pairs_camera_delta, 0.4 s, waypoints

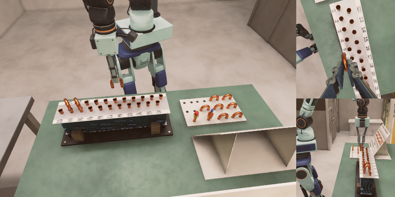R -123 -83 662, 2 67 74, 10 73 -67, 12. Base. Camera 713, -1 -68 -73

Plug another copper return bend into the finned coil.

position x=-101 y=+21 z=-21 rotation rx=-0.2 ry=-0.2 rz=+0.2 grip=-2 | base forward=+0 left=+0 turn_left=+0.0
